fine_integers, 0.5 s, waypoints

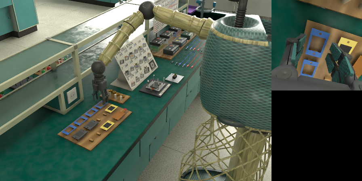R 802 -45 892, 0 0 -100, -94 34 -1, 60. Base. Camera 233 1411 1934, 19 -82 -53, -97 -22 0
80191,-4505,89211,-18104,25658,-81,6041,0,0,0

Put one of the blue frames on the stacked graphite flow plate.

80191,-4482,86560,-18103,25659,-79,6043,0,0,-1
